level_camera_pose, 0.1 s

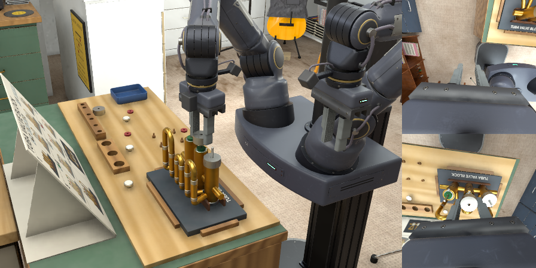R 5 543 981, 0 100 0, 61 0 -79, 38. L 259 459 814, 0 100 0, -44 0 90, 29. Base. Camera 1583, 0 48 88, 100 -1 0
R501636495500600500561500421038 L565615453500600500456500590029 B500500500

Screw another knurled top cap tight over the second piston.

R501636495500600500561500421032
